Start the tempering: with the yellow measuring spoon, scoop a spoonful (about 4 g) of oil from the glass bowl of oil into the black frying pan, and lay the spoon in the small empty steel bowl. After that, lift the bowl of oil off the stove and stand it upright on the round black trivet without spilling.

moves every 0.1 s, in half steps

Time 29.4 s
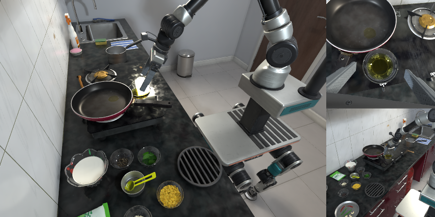C543 R477617429455589499497500600128e579503451

R479542502499486498500
R476546499501488497500
R476546499500492500500
R477546498
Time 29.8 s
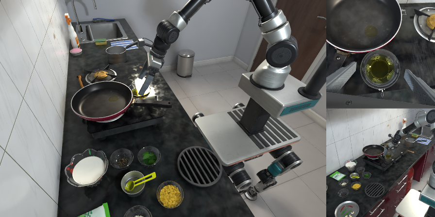C543 R474624429456590496490500600128e573508454

R480540499
R482534498500500500500
R489524498
hold
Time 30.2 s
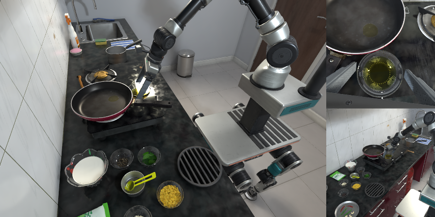C543 R471630429456590495490500599128e568512454

hold
R500500500500500500494
hold
R500500500500500500494
